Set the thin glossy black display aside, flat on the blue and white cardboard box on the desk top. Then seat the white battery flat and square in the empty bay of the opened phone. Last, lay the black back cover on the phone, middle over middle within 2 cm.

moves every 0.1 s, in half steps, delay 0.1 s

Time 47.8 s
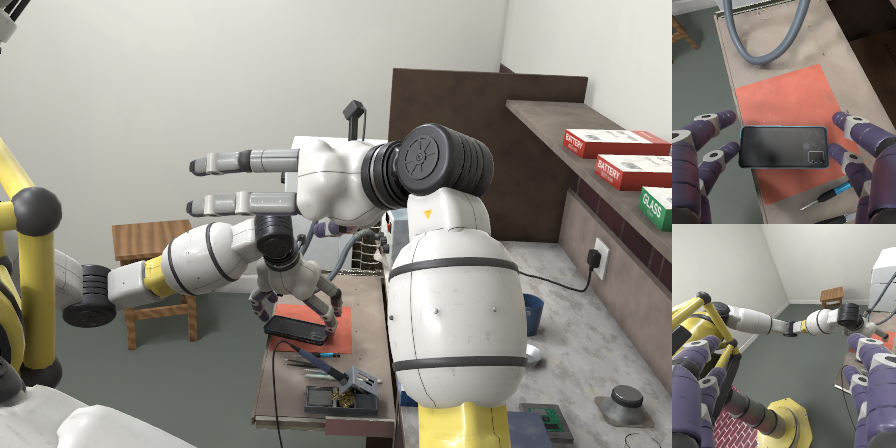C522 R480590492433538563574534558202t529383735i529616735m471616735r471384735e535651367 L487718637516586548595500467154t529590734i529410734m471410735r471590734e366693601

L497468501
L493452503500506500500t500508500i500492500m500493500r500508500
L488432504498512499500e497478527
L478420507499516502500e488472535
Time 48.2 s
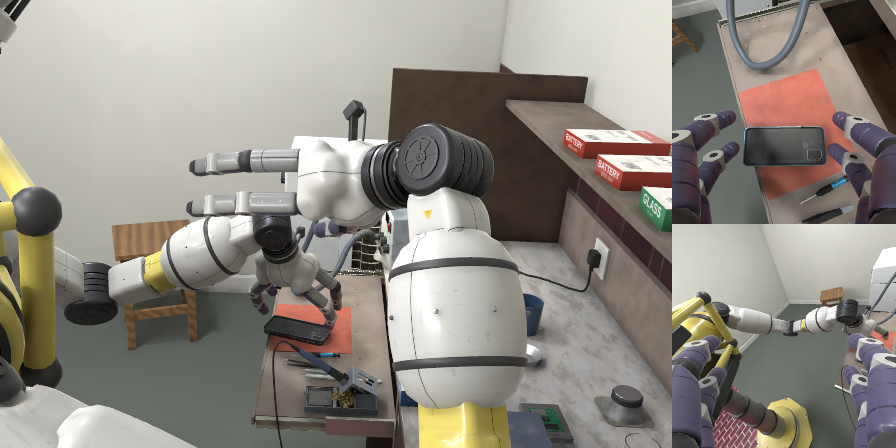C522 R481590492433538563574534558202t529383735i529616735m471616735r471384735e535651367 L486710637518586547593500464164t529595734i529406735m471406735r471595735e365691604

L474416509499520502500t500501500e486470539
L477424509497520501500m500499500e485472533
L477438509497518501500e485476529
L480450508499516502500e489480524
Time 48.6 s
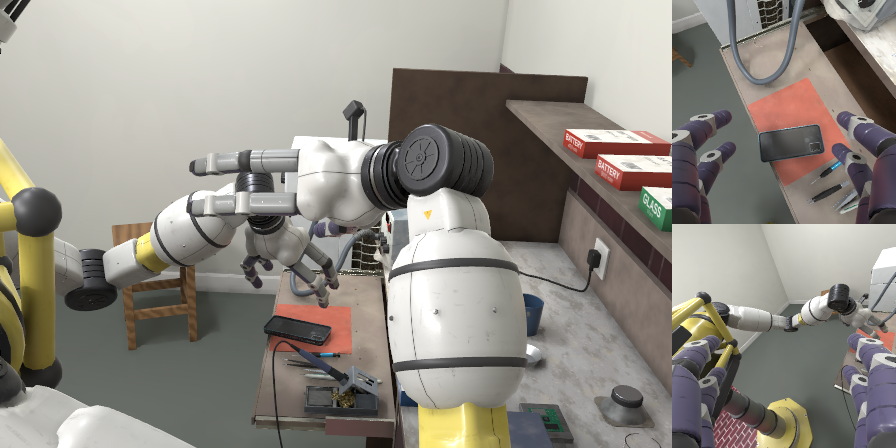C522 R480590492433538564574534558202t529383735i529616735m471616735r471384735e535651367 L481693638525586544587499451169t529598734i529402734m471403735r471598735e361685611

L484462506499512502500e492484519
L489472505499508502500
L495486504
hold
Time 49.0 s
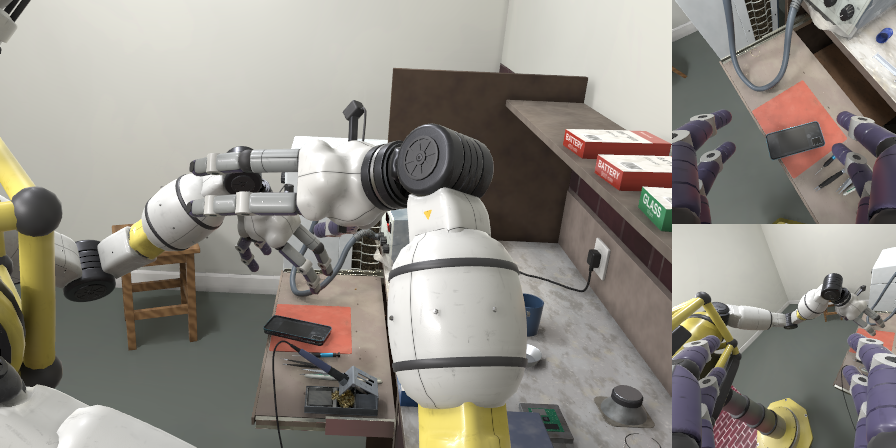C522 R480590492433538563574534558202t529383735i529616735m471616735r471384735e535651367 L478686639529586541582500443169t529598734i529402734m471402735r471598735e360683614

hold
hold
hold
hold
